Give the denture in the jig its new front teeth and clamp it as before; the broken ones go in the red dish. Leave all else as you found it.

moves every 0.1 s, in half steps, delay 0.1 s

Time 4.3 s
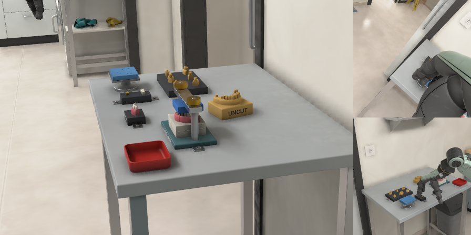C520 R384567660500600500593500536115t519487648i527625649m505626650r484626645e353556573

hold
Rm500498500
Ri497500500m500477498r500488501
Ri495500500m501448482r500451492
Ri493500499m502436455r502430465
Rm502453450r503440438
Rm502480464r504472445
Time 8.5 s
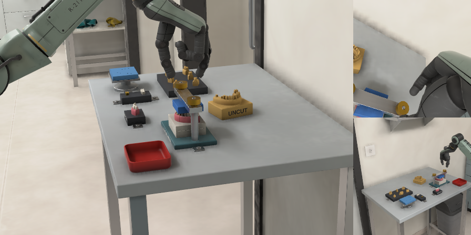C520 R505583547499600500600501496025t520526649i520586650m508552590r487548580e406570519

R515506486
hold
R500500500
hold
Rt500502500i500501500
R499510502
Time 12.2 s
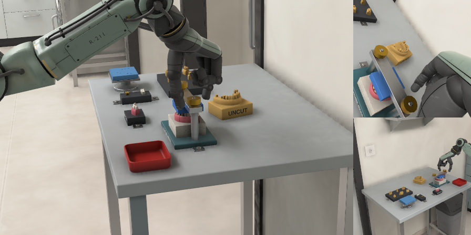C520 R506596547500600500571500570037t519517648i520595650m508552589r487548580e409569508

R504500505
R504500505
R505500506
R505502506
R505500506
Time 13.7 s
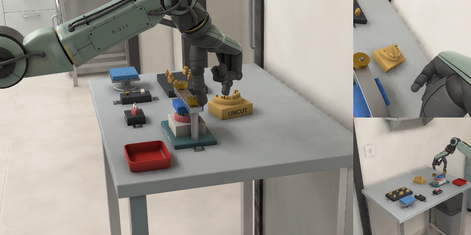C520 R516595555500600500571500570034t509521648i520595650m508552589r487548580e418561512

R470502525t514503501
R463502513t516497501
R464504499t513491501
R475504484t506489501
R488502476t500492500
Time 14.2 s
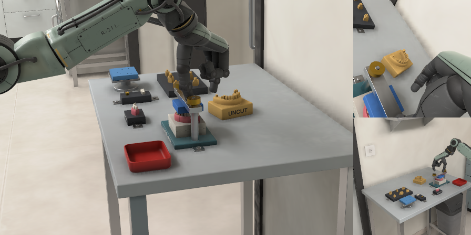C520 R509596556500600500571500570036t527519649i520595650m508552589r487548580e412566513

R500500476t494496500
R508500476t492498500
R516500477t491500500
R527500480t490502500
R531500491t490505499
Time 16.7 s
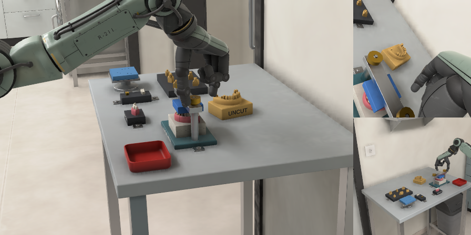C520 R510596551500600500572500570042t518512648i520595650m508552589r487548580e412566510

R511498498t498509500
R522498494
R528498496t498511499
R529500504
R524500515t502511499
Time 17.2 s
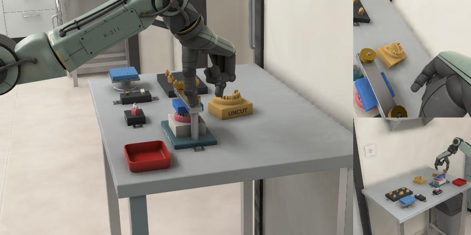C520 R515596550500600500571501570038t514516648i520595650m508552589r487548580e416563510

R514498525t504508500
R503498530
R492500529t505501501
R481500526t507499501
R475500521t508495501
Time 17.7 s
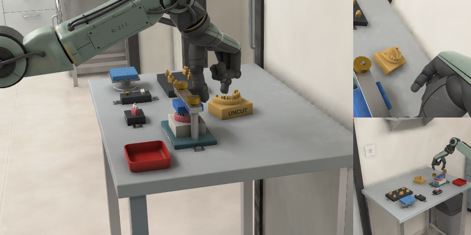C520 R516595556500600500571500570027t515528647i520595650m508552589r487548580e417562513

R469502512t508491501
R468504499t506487501
R475504487t503486501
R484502478t500487501
R496500472t497490501
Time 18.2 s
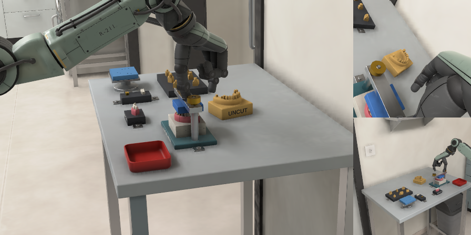C520 R509595555500600500571500570041t525514649i520595650m508552589r487548580e412566512

R507500473t496494500
R516502477t495498500
R523500482t495501500
R526498492t496504500
R528498503t496507499
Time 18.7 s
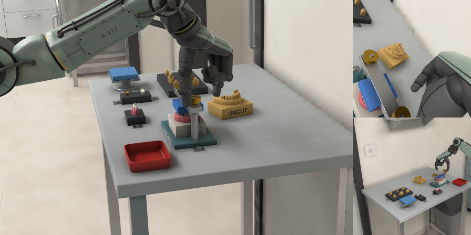C520 R513595550500600500571500570046t519509649i520595650m508552589r487548580e415564510

R521500512t498508499
R514498522t500510499
R504498528t502510500
R494500533t506509500
R482500532t509508501
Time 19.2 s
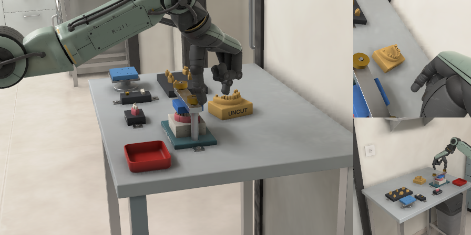C520 R517595554500600500571500570038t510517647i520595650m508552589r487548580e418561512

R471500526t513505501
R464502516t513500502
R462502505t512493502
R469504488t505490501
R482504477t501489501
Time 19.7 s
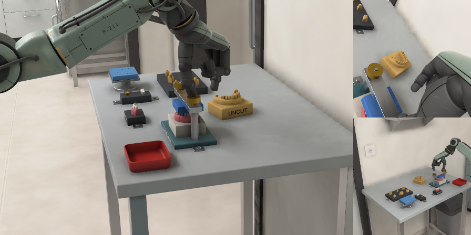C520 R509595556500600500571500570032t524522648i520595650m508552589r487548580e413566513

R497502473t499491500
R508502471t497491500
R517502473t494493500
R524500478t492497500
R527498490t492502500
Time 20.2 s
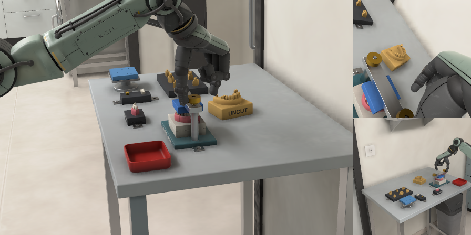C520 R511595550500600500572500570046t524509649i520595650m508552589r487548580e414565510

R529498501t494505500
R522500514t498506500
R512500524t501507500
R500500527t503506500
R492500529t506505500
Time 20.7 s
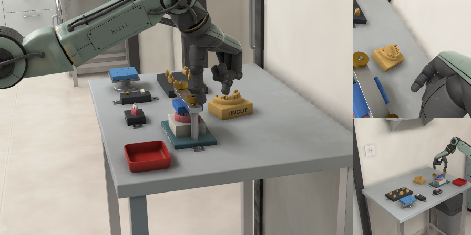C520 R517595554500600500571500570039t512516648i520595650m508552589r487548580e418561512

R482500529t509504501
R471502526t512502501
R465504514
R464506499t508490501
R473502486t501489501
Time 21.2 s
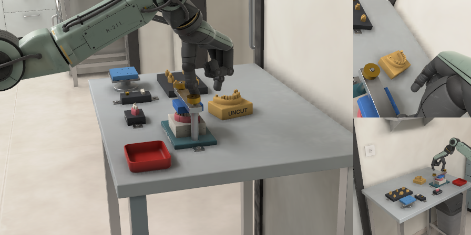C520 R510595557500600499571500570035t524520649i520595650m508552589r487548580e414565513

R485502477t499491500
R499502474t498494500
R508500476t496497500
R508500481
R505500489t496503500
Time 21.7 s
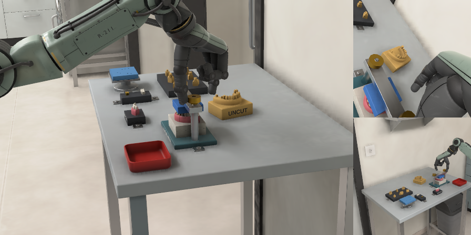C520 R510595552500600500572500570045t523510649i520595650m508552589r487548580e413566510

Rt497505500
Rt498506500
Rt499506500
Rt501507500
R497500498500504500500t501501500i500498500
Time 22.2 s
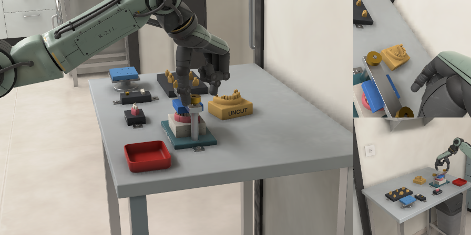C520 R510595551500600500572500570042t519512649i520595650m508552589r487548580e413566510

R487500488500518500500i500494500
R478502479500532500500t500499500i500491500
R480500480500536500500i500489500
R487500488500532500500t500504500i500499500
R495500494500518500500t500500499i500501500
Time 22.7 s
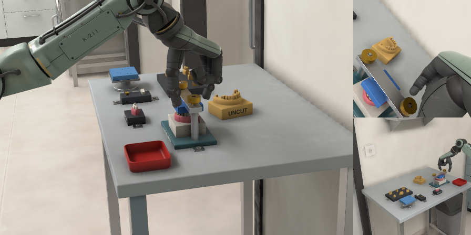C520 R506595547500600500587500549037t519513649i520585650m508552589r487548580e405572510

Rt500503500i500499500
Rt500505500i500496500
Rt500509500i500494500
Rt500511500i501492500
R499500502t500511500i500496500
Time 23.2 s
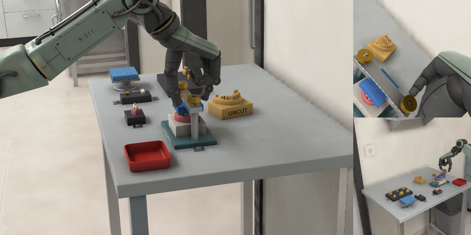C520 R506595547500600500588500547023t520524649i520580650m508552589r487548580e405572510

Rt500511500i500496500
Rt500511500i500496500
Rt500501499
Rt500503498i501491498m500500497r500500497
Rt501508497i502486496m500499496r500500496
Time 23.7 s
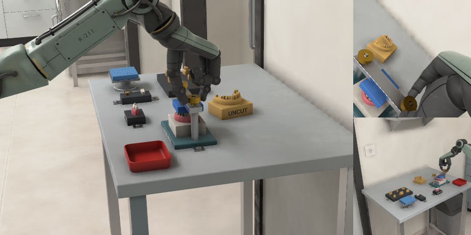C520 R506595547500600500588500547012t520533648i521577650m508552588r487548578e405572510

Rt501510497i502485495
R498496499t501511498i503484496m500500496r500500496
R498492499500490500500i502485496m500500496
R498492499500460500500m500500496r500500497
R498496499500434500500m500500496r500501497
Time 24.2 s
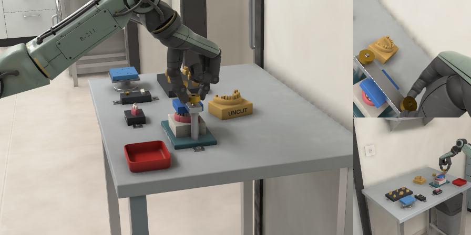C520 R506594547500600500581500559011t520534648i521576650m508552582r487548573e407571509

R498496499500424500500m500500496r500501497
R498496499500422500500
R498496499502422501500m500501497r500501497
R498486499502444501500
R498472499
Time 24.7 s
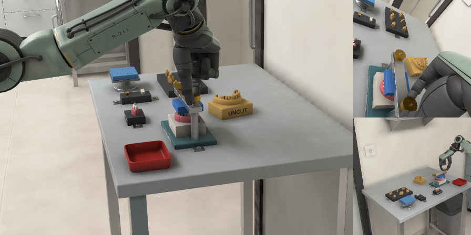C520 R506592547500600500526500597011t519534648i521575650m509553577r487550569e421560506

R499464494500502500500m500501498r500502499
R501464491500514500500
R503476485500524500500
R505490479500532500500
R505498476500534500500
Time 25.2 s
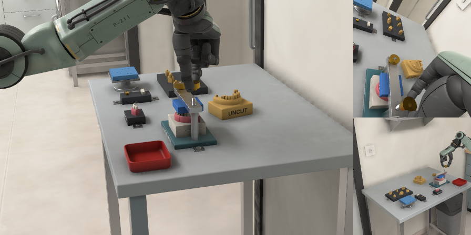C520 R506586544500600500542500591012t520533648i521575650m509554575r486552568e419561505

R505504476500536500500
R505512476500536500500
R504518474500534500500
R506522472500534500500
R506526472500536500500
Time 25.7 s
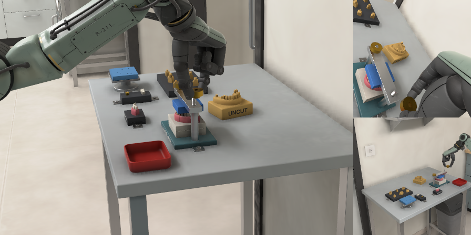C520 R508590537500600500570500572012t520533648i521575650m509554575r486552568e412567503

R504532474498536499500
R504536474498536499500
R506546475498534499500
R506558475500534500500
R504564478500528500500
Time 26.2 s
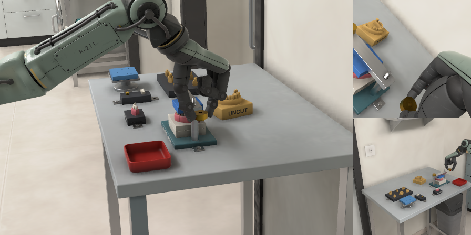C520 R510604528499600501591500541012t520533648i521575650m509554575r486552568e404573503

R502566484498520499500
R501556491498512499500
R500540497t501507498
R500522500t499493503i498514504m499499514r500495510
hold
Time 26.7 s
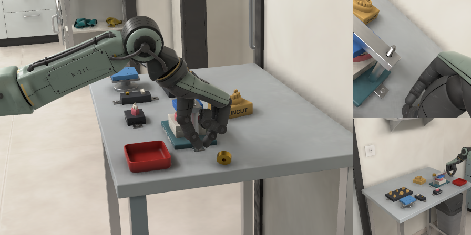C520 R510615527500600500594500534000t521544646i523565647m508553578r487550570e400576503

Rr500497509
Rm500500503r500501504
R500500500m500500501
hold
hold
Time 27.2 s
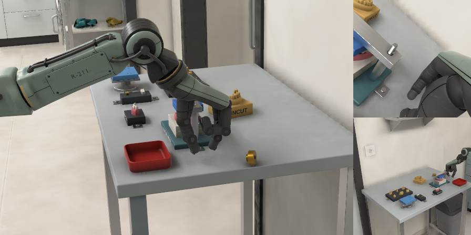C520 R510615527500600500594500535009t520536649i521576650m508552589r487548579e400576503

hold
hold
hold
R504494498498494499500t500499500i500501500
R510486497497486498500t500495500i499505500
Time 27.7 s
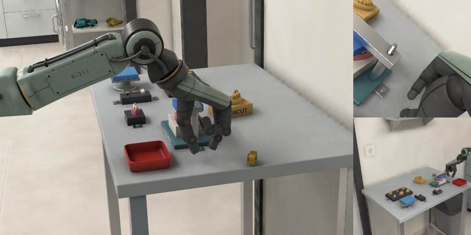C520 R510614526500600499593500536009t520536649i521576650m508552589r487548579e400576503

R515484496496478495500t500492500i499508500
R520484492495472494500t500490500i499511500
R524484490495470494500t500492500
R526486492495468494500i499505500
R527488490495468494500
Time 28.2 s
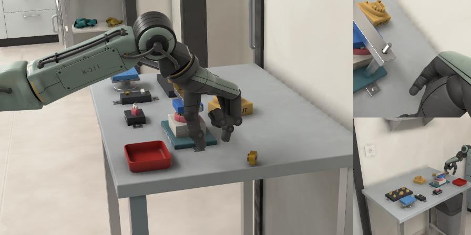C520 R516610525506600495580498560026t520525649i520588650m508553589r487548579e407571500

R527490490495468494500
R527490490495468494500
R528490488495468494500
R528490488495468494500
R527492490493468493500
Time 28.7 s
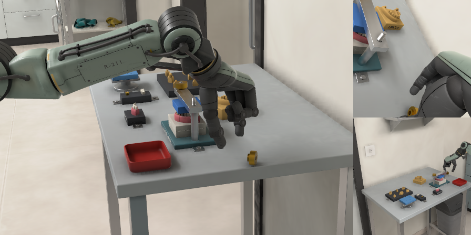C520 R524607521514599493558497582027t519524649i520588650m508553589r487548579e418563497

R527494490493470493500
R525496489495470494500
R521498491496474495500
R517500493496478495500
R514504495497486498500
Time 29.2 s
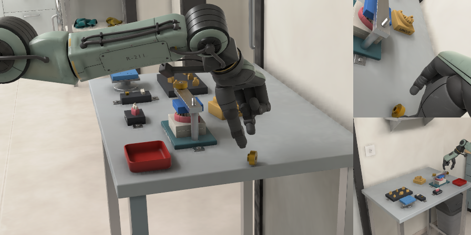C520 R532607519522597493533500595027t519524649i520588650m508553589r487548579e427553495

R510506497498492499500
hold
hold
hold
R501514498500502500500t500501500i500498500
R503528500498504499500
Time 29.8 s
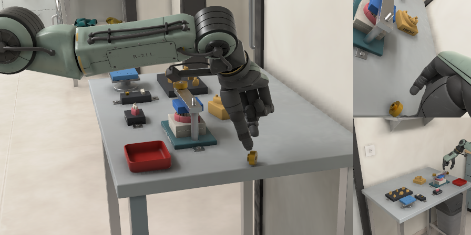C520 R533609518523597493531500595027t519524649i520588650m508553589r487548579e429550495

R503532500500504497500
R502528501t500501500
R503522500500502500500
R503518500
R501518498
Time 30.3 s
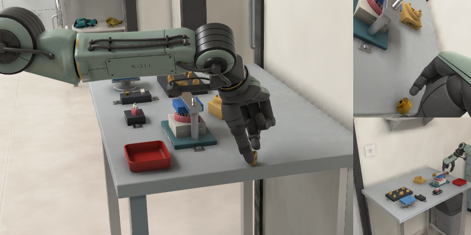C520 R533616518523597492533500594025t520525649i520587650m508552589r487548579e430550495

R503516500
hold
R500500500
hold
Rt500502500i500498500
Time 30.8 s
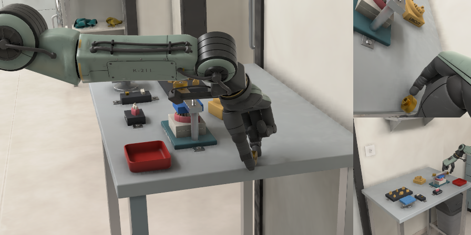C520 R534618518523597492533500594025t520525649i520587650m508552589r487548579e430549495

Rt500505500i500494500
Rt500508500i501491500
Rt500510500i501489500
R500500500t500506500i501494500
Rt500504500i500497500
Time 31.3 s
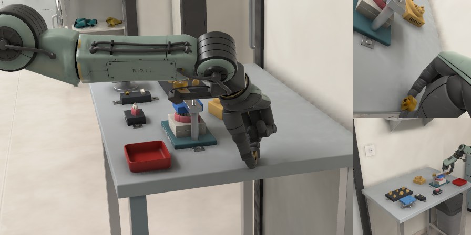C520 R534618518523597492533500594012t520534649i521578651m508552589r487548579e430549495

Rt500503499i500495499
Rt501508497i501490497m500500497r500500497
Rt501512497i502486496m500500496r500500496
Rt501512497
Rt501513497m500500496r500500497
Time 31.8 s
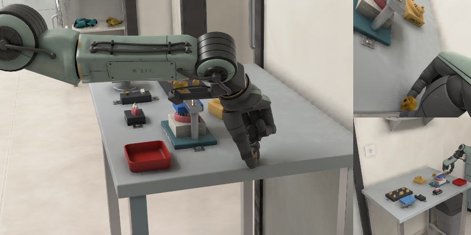C520 R534618518523597492533500594011t520534649i521576650m508553586r487548576e430549495

Rm500500496r500500497
Rm500500496r500500497
R499498502m500500496r500501497
R495492504501498496500m500500496r500501497
R489488509500494490500
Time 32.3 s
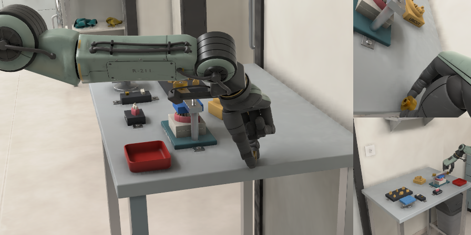C520 R534617518525597492533499595011t520534649i521576650m508553580r487549571e429551495

R477492515497490483500t501512497m500500497r500501497
R468494524498486476500
R465498524498482472500i501489497m500501498r500501498
R469500519499482470500
R479504512498482469500
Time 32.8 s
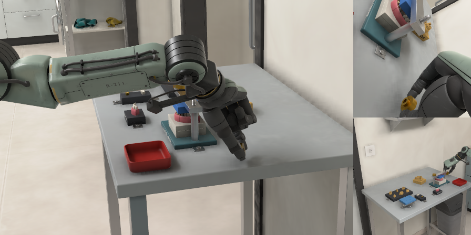C520 R526616524550587496517495598011t520534649i521576650m508554576r487551568e413567496

R486506505498482469500
R490504503498482469500
R490504503498482469500
R490504503498482469500
R492506501498482469500
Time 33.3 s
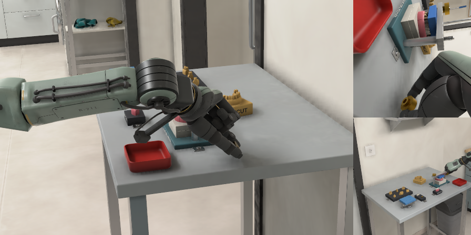C520 R525616525571570504500495600011t520534649i521576650m508554576r487551568e402575495

R492506501498482469500
R492506501499482470500
R492506501499484474500
R494504501498486476500
R497502500498490482500
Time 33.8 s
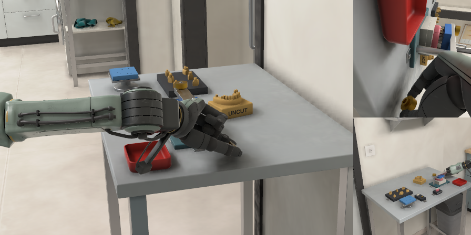C520 R523616526587548516482499598011t520534649i521576650m508554576r487551568e396578494

R497502500500494490500
R499500502499496494500
hold
R500498500
hold
R500500500
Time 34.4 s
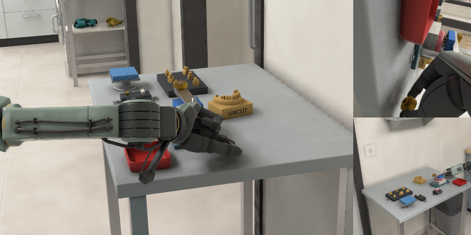C520 R523616526588544518480500598011t520534649i521576650m508554576r487551568e396578493

R500506500
R500510500
R500512500
R500510500t501509498i501491498r500501500
R500506500t500504499i500497499
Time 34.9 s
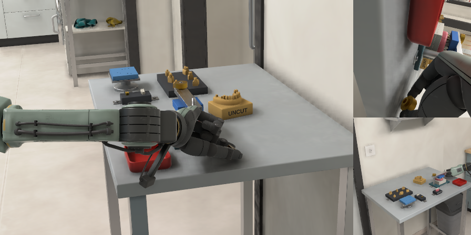C520 R523619526588544518480500598011t520534649i521576650m508554576r487551568e397578493

Rt500499500i500500499r500499500
Ri500501500r500499500
Rt500499500
Rt500499500i500501500
Rt500497500i500502500
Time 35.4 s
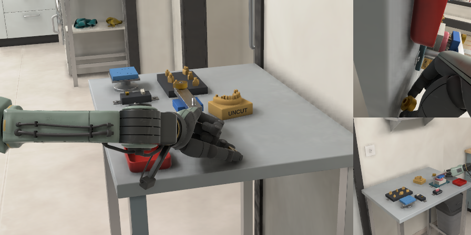C520 R523619526588544518480500598015t519532649i521578650m508554576r487550568e397578493

Rt500494500i499507500m500500502r500499503
Rt500491500i499509500m500500505r500499506
Rt500493500i499508500m500500507r500499506
Rt500497500m500500507r500499507
Rm500500507r500499506
